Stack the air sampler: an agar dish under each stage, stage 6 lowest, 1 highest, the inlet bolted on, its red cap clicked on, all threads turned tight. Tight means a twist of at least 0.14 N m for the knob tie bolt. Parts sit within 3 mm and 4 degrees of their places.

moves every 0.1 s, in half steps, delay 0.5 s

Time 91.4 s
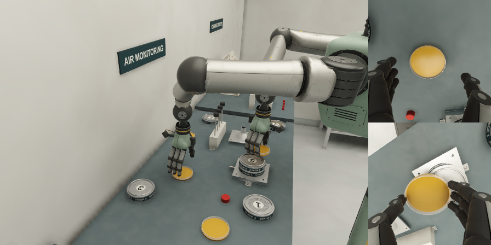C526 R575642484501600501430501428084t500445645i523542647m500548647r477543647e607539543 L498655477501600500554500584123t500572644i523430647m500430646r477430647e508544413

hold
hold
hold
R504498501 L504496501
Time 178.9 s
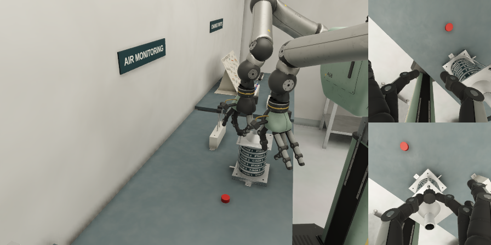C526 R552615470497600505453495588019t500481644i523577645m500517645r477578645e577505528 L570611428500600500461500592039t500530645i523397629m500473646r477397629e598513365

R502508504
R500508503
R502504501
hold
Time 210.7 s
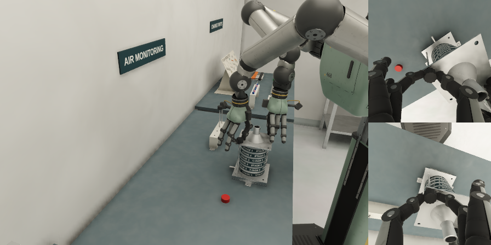C526 R587623486491600498491497400019t500482644i523585642m500519647r477586642e574513547 L554623470508600502590492543019t500521645i523422645m500483646r477422645e579509411

Rt500511496i500503498m500480491r500498501 Lt500487495m500517493
R504498498500496500500t500504499i500501499m500493498r500501500 L503494497500494500500t500495498m500506498
R503498497500488500500t500499500i500501500m500501500 L503496497498486499500t500501500m500500501
R503498497502472501500r500502499 L503496497497470497500m500499500
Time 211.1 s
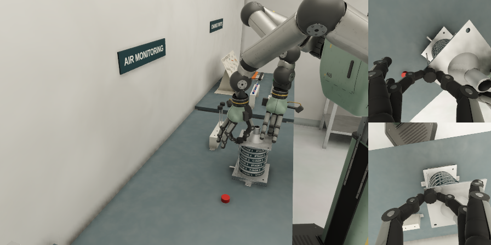C526 R587623486492600498458495409019t500482644i523584643m500519647r477582644e573514547 L554623470508600502597492524019t500520645i523422645m500483646r477422645e580507412

R503498497503452503500t500499500i500502499 L503496497497450497500t500501500
R501498498505424504500t500499500m500501500 L503500497495424496500t500501500m500500499
R501498498507402503500t500497500i500504498m500503500r500504498e504488498 L503500497493400497500t500503500i500498499m500498499r500498499e492524488
R500498500509392505500m500503500 L503500500491392495500t500504500m500497500
R503498500509386505500t500498500e505488494 L503498500491388495500
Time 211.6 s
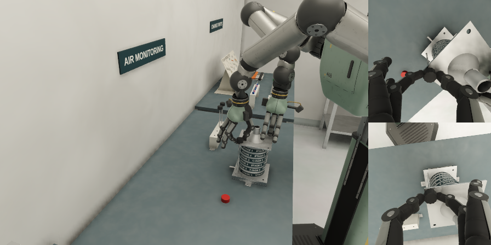C526 R587622486492600498465495407022t500481644i523583644m500520647r477582644e573514547 L554622470508600502595492530022t500522645i523422645m500481647r477422645e580508411

R503500500509388505500 L503500500491388495500t500501500i500491495r500491495
R503500500509388505500t500499500i500507495r500507495e505486497 L503500500491388495500i500484491r500484491
R503498500507388503500i500508494r500509494 L503500500489390494500m500499500
R502498501510390503500r500509493e505486497 L503498500488392496500i500485490r500485490
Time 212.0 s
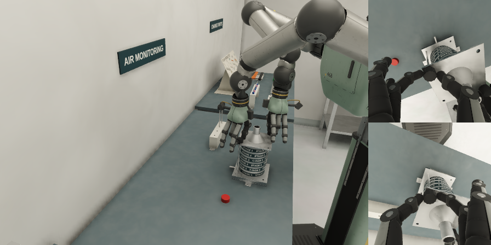C526 R587622485492600497513499401025t500479644i523585642m500521647r477584643e574513547 L554622469508600503568492573025t500523645i523422645m500480646r477422645e578511409

R502498501509388505500t500499501i500512491r500509493 L503498500490390497500e494522495
R503498500509388505500i500512491 L503500500490392497500i500493494r500493494
R503500500509390505500i500509493r500508493e505490494 L503500500493410497500i500496497r500496497
R503500500510388503500r500506495 L503500500494432498500
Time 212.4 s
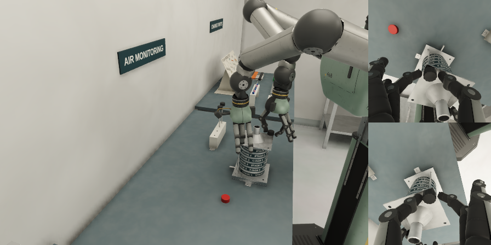C526 R587622485491600497588507453029t500477644i523587641m500524647r477589640e575509545 L554622469508600503482498598030t500525645i523411639m500478646r477411639e576519404

R503498500507396503500i500504496r500506494 L503498500496464499500
R503498500506410502500r500504496e504490501 L502498501498488499500
R503498503504446501500 L502498501500498500500
R502498501502480501500r500504496
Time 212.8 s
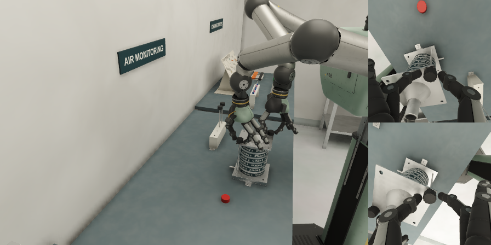C526 R587622485491600497597509523030t500476645i523595635m500524647r477596635e576507544 L554622469508600502422505563030t500525645i523400631m500477646r477400631e575523403

Rr500504496
hold
Rt500503500m500497500r500503497 Lt500498500m500501500
R503500500500504500500t500506500m500494500 L503498503500502500500t500494500m500504500
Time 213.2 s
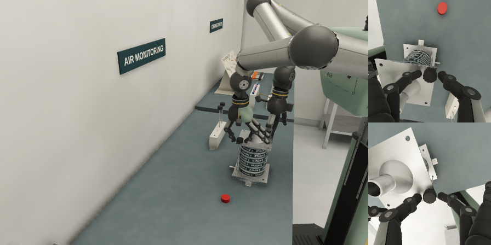C526 R587622486492600497549506587030t500476645i523601630m500524647r477600632e578504543 L554622469508600502406507534030t500525645i523397629m500477646r477398629e575525403

R503500500500506500500 L503498503500504500500
R502500501500508500500t500506500m500494500 L503500503502508501500t500494500m500504500
R502500501500512500500t500503499m500495498r500503497 L503500500502512501500t500500499m500504500
R502500501498524499500t500509496i500497503m500486494r500501499 L503498500502526501500t500497499m500504499
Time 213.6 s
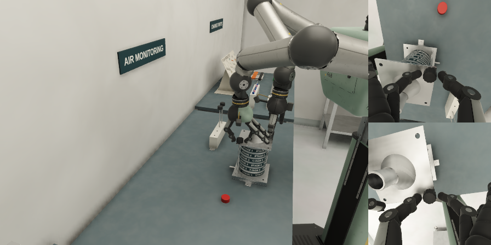C526 R587622485491600497546506589030t500476645i523602629m500524647r477600632e578504543 L554622469508600502406507534030t500525645i523398629m500477646r477398629e575525402

R502500501496542499500t500515493i500494505m500477489r500498502 L504498501504542501500t500490496i500502502m500513495r500502502
R502498501494572498500t500518492i500494505m500474488r500495504e497506507 L503498503506566502500t500483494i500505505m500521491r500505505
R502498501493596497500i500494505m500475489r500494504 L502498501507584503500t500482493i500508506m500523490r500508506
R503498500493608497500t500517493i500494505r500494504 L502496501507594503500t500482493i500507506m500523490r500507506e504476514
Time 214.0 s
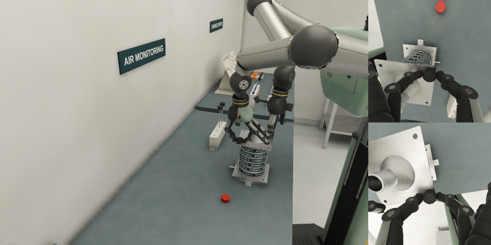C526 R587622485491600498550506586022t500479646i523602629m500519647r477599632e577504543 L554622470508600503408506538023t500521645i523398629m500480646r477398629e575525403

R503496500491612498500i500493505r500494504 L502496501509596505500i500506505r500506505
R502496501491610498500i500493505r500493504e495512509 L502496501509596505500i500507505r500507505
R502498501490610497500i500493504r500493504 L502496501509594505500
R502496501490614497500i500493504r500494503e495512509 L502496501509598505500
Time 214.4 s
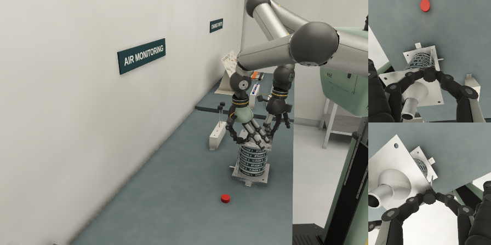C526 R587623485492600497586508550019t500481645i523597634m500518646r477594636e576506544 L554622470508600503436503577019t500520645i523402633m500482646r477402633e575522404

R503496500493610497500i500494504r500494503 L502494501509596505500
R503498500493610497500i500494503r500495503 L502494501509594505500
R503496500490610497500r500495502e497512510 L503494503510594503500e510474516
R503496500490612497500i500498501 L503494503510598503500
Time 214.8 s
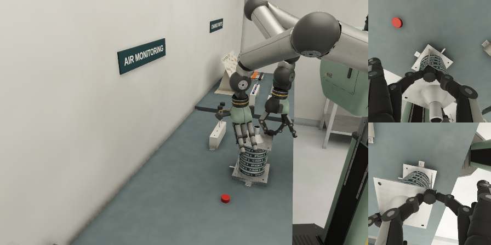C526 R587623485491600497595507468019t500481645i523589640m500518646r477586641e575509545 L554623469508600502503498600019t500520645i523412640m500483646r477412640e576517406

R503496500490610497500i500497501 L503494503509594505500
R503498500491604498500e495512506 L502494501507580503500
R503496500493592497500 L502494501506560502500
R503496500494556498500 L502494501504532501500
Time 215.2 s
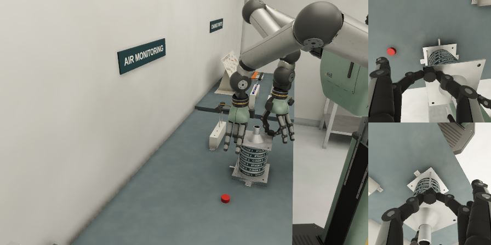C526 R587623485491600498550503413019t500481644i523583643m500518646r477581644e574511545 L554623469508600502561493579019t500520645i523416643m500483645r477416643e578513408

hold
hold
hold
R501498498502496501500t500508498m500486495 L502496501500494500500t500491497i500497499m500512496r500497499
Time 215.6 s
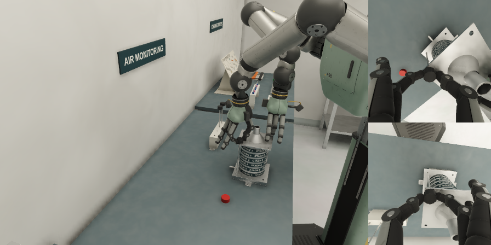C526 R587623486492600498466495406019t500482644i523579645m500519647r477578645e573514547 L554623469508600502597492522019t500520645i523416643m500483646r477416643e580507412

R501498498502488501500t500499500m500499500 L502496501498488499500t500500499i500499500m500501500r500499500
R501496498502472501500m500501500 L502496501497470497500t500501500m500499500
R503498500503452503500e503492500 L502496501497450497500i500502501r500502501
R502500501505424504500t500500499m500501500 L503498500495422496500t500501500m500500499
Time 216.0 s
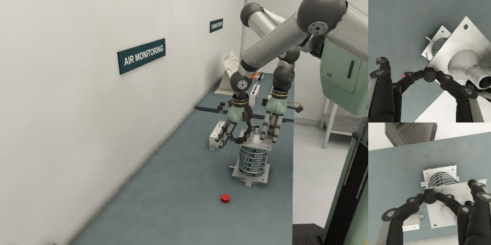C526 R587623486492600497458494409019t500482644i523578645m500519647r477578645e573515548 L554623469508600502598492518019t500520645i523416643m500483646r477416643e580507412

R503500500507402503500m500501500e504488498 L503500497491402495500t500501500i500501500m500500499r500501501
R503498500509390505500t500497500m500503500 L503500497491390495500t500504500i500496498m500498500r500496498
R503498500509388505500 L504500498491388495500t500503500m500497500
R503500500510390503500t500497500e504488495 L504500498491390495500
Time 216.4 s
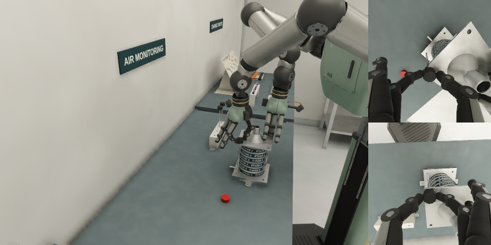C526 R587622485492600498473495404023t500479645i523578645m500520647r477578645e573514547 L554622470508600502594492533023t500522645i523415643m500481646r477415643e580507412

R503498500510388503500i500508496r500508496 L503500500489390494500i500496497m500499500r500496497
R503498500507388503500t500499500i500514492m500500499r500513493 L503500500488390496500i500493495r500494496e492524494
R502500501507390503500i500514492r500514492 L503500500490388497500i500488491m500500501r500488491
R502498501509390505500t500499501i500513491r500513491e507486495 L504498501490390497500r500490492
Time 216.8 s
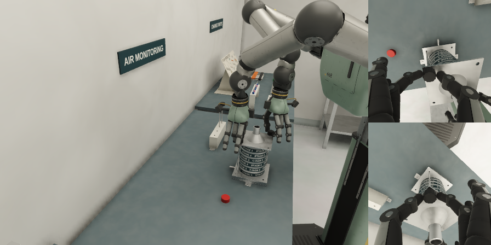C526 R587622486491600497553502415027t500478644i523578645m500523647r477578645e574511546 L554622470508600503538494592027t500524645i523413641m500479646r477413642e577514407

R503498500509388505500i500511492r500511492 L503500500491390495500i500493495m500499501r500493495
R504498498509390505500i500509493r500508494e506486492 L503498500493406497500i500496497r500496497
R503500500509388505500i500506495 L503500500493422497500i500496496r500496497
R502498501507396503500i500504497r500504497e507488495 L503498500496456499500i500495496r500496497
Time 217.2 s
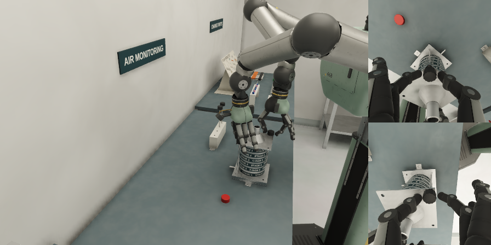C526 R587623485492600497596507472029t500476644i523587640m500523647r477587640e575509545 L554622469508600502467501594029t500525645i523411640m500477646r477411640e576519405

R503498500506410502500 L502498501498484499500r500496496
R502498501504448501500r500503498 Lr500496496
R503500500502482501500 Li500496496
Li500497497r500493494
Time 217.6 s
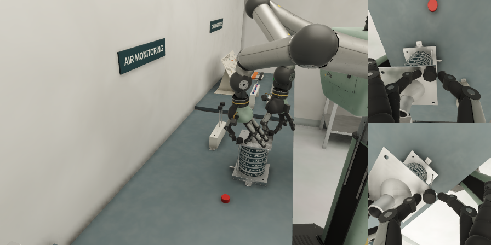C526 R587623485491600498579509561030t500475645i523600631m500523646r477599632e577506543 L554622470508600503409507541030t500525645i523401633m500477647r477404635e575525403

R503498500500500500500
Li500498498
Li500497497r500498498
Rt500502500m500499500 Lt500498500i500498498m500502500
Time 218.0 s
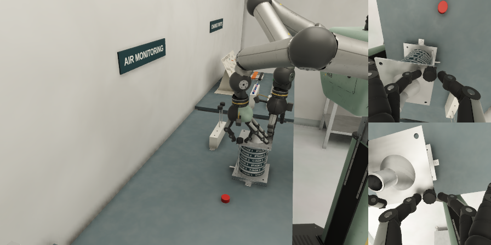C526 R587622486492600497547506588030t500475645i523603629m500523646r477603629e577504543 L554622470509600503406507534030t500525645i523399631m500477647r477403634e574526403

R502498501500502500500t500506500m500495500 L503500500499502502500t500494500m500506500
R502498501500506500500 L503500500500504500500
R502500501500508500500t500506500 L502498501502508501500t500494500i500497497m500506500
R503500500500512500500t500501500m500495500 L503498500502512501500t500497499m500504499
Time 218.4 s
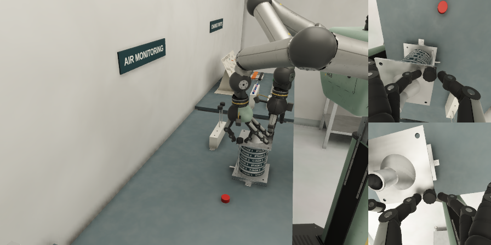C526 R587622485492600497546506588030t500475645i523603629m500523646r477603629e577504543 L554622470509600503406507535030t500525645i523400632m500477647r477396628e574526403

R503500500497524500500t500505498m500494498r500499501 L504498501502524501500t500491496i500499499m500514494r500504504e502490504
R503500500496542499500t500511496i500497503m500484494r500497503 L504498501503542503500t500485493i500502502m500523489r500506505
R502498501494572498500t500517493i500494505m500476489r500494505e496508505 L503498503506566502500t500483492i500505504m500525488r500506505
R502498501493598497500t500517493i500492506m500475489r500492506 L502496501507586503500t500482493i500506505m500525489r500506505
R503498500493608497500t500518493i500493505m500475489r500493505 L502496501509594505500i500506505r500506505
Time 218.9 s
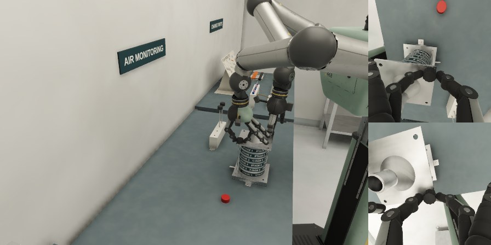C526 R587622486492600498550506586023t500479646i523603629m500520647r477603629e577504543 L554622470508600503408507539022t500521646i523401632m500481647r477397629e574526403

R503498500491612498500i500494505r500494505e492514509 L502496501509598505500i500505504r500506505
R503498500490612497500i500493504r500493504 L502494501509598505500t500483493r500507505
R503496500490610497500t500517493i500493504r500493504e497508510 L503494503509596505500
R503498500493610497500i500493504r500496503 L502496504510596503500
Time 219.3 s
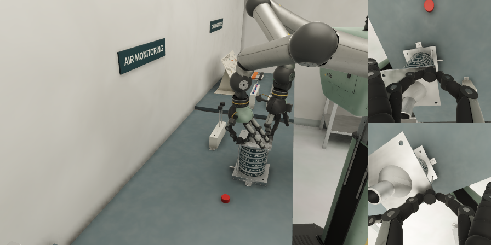C526 R587623486492600497581508558020t500480645i523599632m500518646r477599632e576506544 L554623470509600502429505570019t500520644i523404635m500483646r477403633e575522404

R503498500493614497500i500493504 L502494504510600503500e507472516
R503496500490612497500i500493504r500503498 L502494504509598505500i500500499r500502501
R502498501490610497500i500493504e496514512 L502496504509596505500
R503498500490610497500 L502494504510596503500
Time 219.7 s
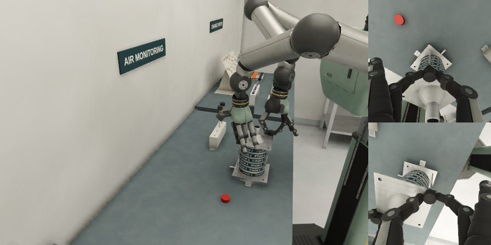C526 R587623486491600497599508489019t500481645i523593637m500518646r477593637e575509545 L554623469508600502485499599019t500520645i523409639m500483646r477408638e576518406

R501496498490610497500t500516494i500496502m500474488r500499500 L502494504510594503500r500503502
R501496498493604497500e495512506 L502496504509578502500
R501498498493592497500r500498501 L502494504506560502500
R501498498494556501500r500496502 L503494503504534501500
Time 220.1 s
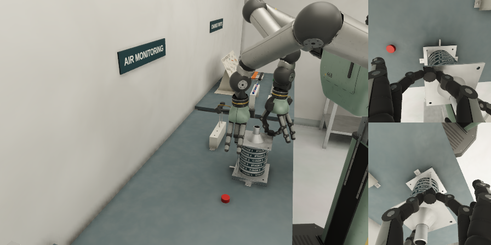C526 R587623486491600498550502413019t500481645i523583643m500519646r477588641e574512546 L554623469508600501562494578019t500520645i523413641m500483646r477412641e578511410

R500496500497520500500r500495503 Lr500499499
hold
R500498500499500502500
Lr500502501
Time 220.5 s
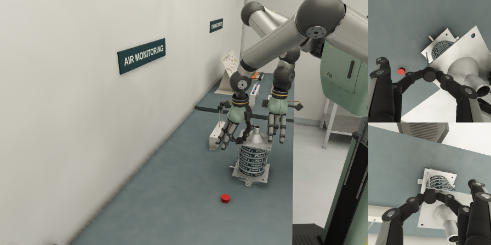C526 R587623486492600498474496404019t500481644i523578645m500519646r477587641e573514547 L554623469508600502596492526019t500520645i523416643m500483646r477415642e580507412

hold
Rt500512496m500480492 Lt500487495i500496498m500519493
R500498500499494502500t500504499m500493498 L502496504500494500500t500496499i500499499m500507498r500499500
R500498500499488502500t500499500m500501500 L502496504500488500500t500501500i500501500m500500501r500498499
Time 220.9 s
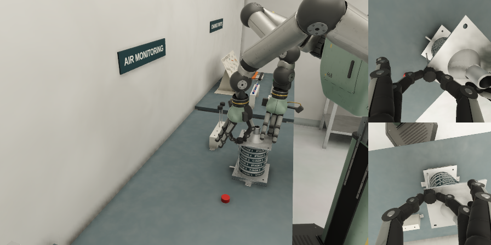C526 R587623486492600498458495409019t500481644i523578645m500519646r477582644e573515547 L555623469508600502598492516019t500520645i523416643m500483646r477415642e580507412

R500498500502472501500e503492500 L503496503498470499500i500501501m500499500
R500498500503450503500t500499500m500501500 L502498501497450497500t500501500i500503502
R501498498506422502500m500501500 L501500498494422495500m500500499
R503498500507400503500t500497500m500503500e505490497 L503500497491400495500t500503500i500498499m500498499r500497498
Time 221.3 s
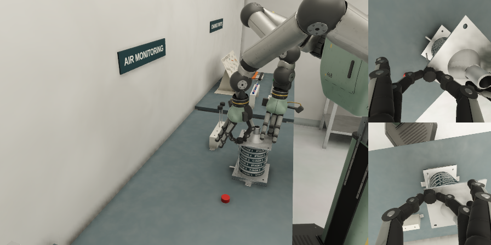C526 R587623486492600498459495409020t500481644i523578645m500519647r477582644e573515548 L555623469508600502598492518020t500520645i523415642m500482646r477416643e580507412

R503500500509390505500m500503499 L504498498491390495500i500495497m500497499r500497498
R503500500509390505500 L504498498491390495500
R503498500509388505500t500498500i500511494m500501500r500509494e505488497 L503500500491388495500e492526491
R503498500509388505500i500515491r500512492 L503500500491390495500i500495496r500495497
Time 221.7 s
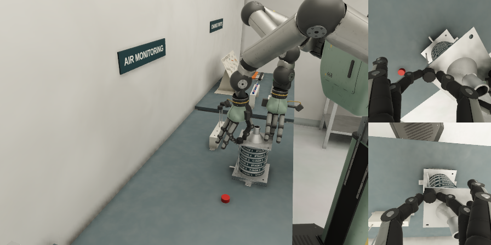C526 R587622486492600497494497400024t500479645i523578645m500521647r477582644e573513547 L554622470508600502585492552024t500522645i523417644m500480647r477415642e579510410

R504498501509390505500i500519488r500513492e507486495 L503500500490390497500i500490493m500500501r500491493
R503498503510388503500t500499500i500515490r500513491 L503500500488386496500i500492494r500490493
R503498500510388503500i500510493r500510492 L503500500491388495500t500501500r500492494
R501500498507388503500i500506495e505488494 L503498500491390495500i500491492r500493494
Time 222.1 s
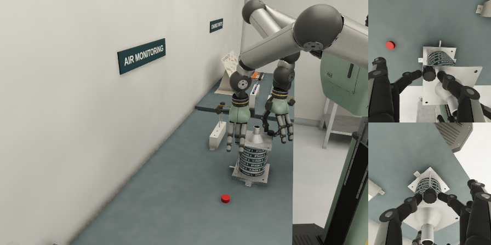C526 R587623485491600497570504428029t500477645i523579645m500523646r477583643e574511546 L554622470509600503519496598029t500524645i523413641m500477646r477412640e577516407

R501500498507388503500 L503498500491402495500
R503498500509388505500r500504496 L503498500491420498500i500491493
R503498500509396505500i500503497r500504496e505490494 L503500500496454499500i500494495r500496496
R502498501507412503500 L503498500498484499500i500494495r500496496
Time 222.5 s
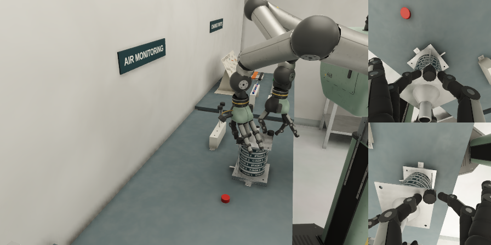C526 R587622486491600498600509503030t500476645i523600632m500524647r477599632e576508545 L554622470508600503441503581029t500524645i523407637m500477647r477402633e575522404

R502498501504446501500 L503498500
Li500496497
Rr500504496
Li500499499
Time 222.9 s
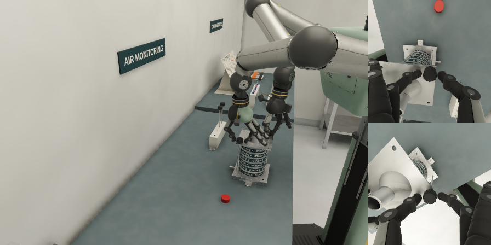C526 R587623485491600498572508569030t500475645i523599632m500524647r477598633e576506543 L554622470508600503407507537030t500525645i523403634m500477647r477402633e574526403

Rt500502500i500503497m500498500 Lt500497500m500502500
R503500500500502500500t500505500m500495500 L502498501500502500500t500494500m500505500
R503500500500504500500m500495500 L502498501502504501500m500505500
R503500500499508502500t500505500m500495500 L502498501502508501500t500494500m500505500
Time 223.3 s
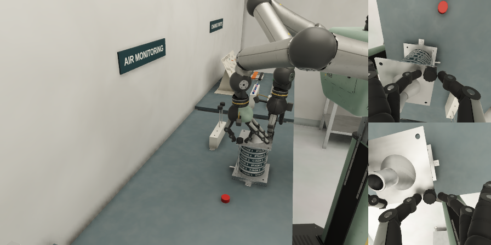C526 R587622486492600498546506588030t500475645i523600632m500524647r477598633e577504543 L554622470509600502406507534030t500525645i523398630m500477647r477402633e574526403

R503498500497512500500t500500499m500498500 L503498500502512501500t500498499m500501499
R504498501498524499500t500506498i500502498m500490497r500504497e500500503 L503500500502526501500t500493497i500500499m500511496r500497497e501488508
R504500501497542497500t500512496i500499501m500480492r500501499 L503500500503542503500t500487495i500503502m500520492r500500499
R503498500494572498500t500518493i500496503m500474488r500497502 L502498501506566502500t500483493i500506505m500526489r500503503
R500498500493598497500i500494504r500493505e494512508 L502496501507586503500i500506505m500525489r500505504
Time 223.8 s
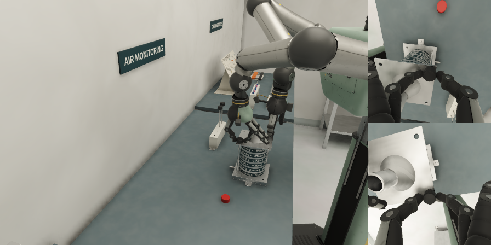C526 R587623485491600498549506587023t500479645i523599632m500520647r477598633e577505543 L554622470508600503408507537022t500521646i523399631m500480647r477402633e574526403

R500498500493610497500t500518493i500494505r500494505 L502496501509596505500t500483493i500505504m500525489r500504503
R502498501491612498500i500493505m500475489r500493505 L502496501509596505500i500504503r500504503
R502498501491614498500i500493504r500493504e495512509 L500496503509598505500r500504502
R502498501490612497500i500494504r500494504 L500496503509596505500r500503502
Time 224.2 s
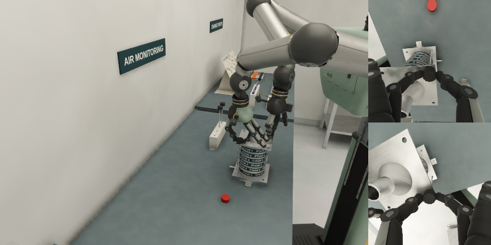C526 R587623486492600497574508566020t500480645i523597634m500518646r477598633e577506544 L554623470509600503423505564019t500520645i523404635m500482646r477405635e575523404

R502498501490612497500i500495503r500494504 L500494503509596505500
R502498501491610495500i500495503r500493504e495512506 L500496503509598505500t500483493i500501501r500505503
R502498501493610497500i500497502r500496502 L500494503510596503500r500504502
R503498500493614497500 L500494503510598503500
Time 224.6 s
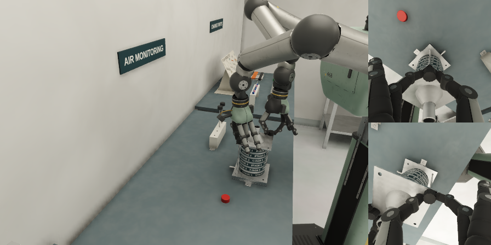C526 R587623485492600498599508489019t500480644i523589640m500518646r477590639e575508545 L555623470509600502485499599019t500519645i523409639m500482646r477409639e576518406

R503498500490614497500t500516494i500499500m500474488r500498501e495514509 L499496504510598503500r500503501
R503498500490610497500i500500499r500497501 L501494506509594505500r500504502
R503498500490602497500 L501494506509580505500
R503498500493590497500i500497501r500497501 L501494506509560502500r500505502
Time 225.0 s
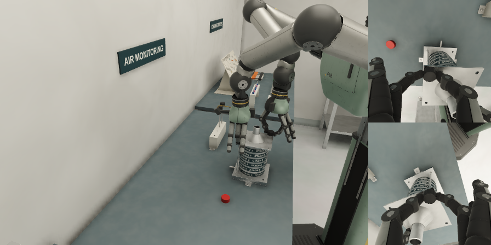C526 R587623486492600498559503420019t500481644i523584643m500518647r477583643e574511546 L555623469509600502554494584019t500520645i523411640m500482646r477414642e577513408

R503498500496556499500i500495502r500497501e498502506 L502494504504532501500
hold
hold
hold
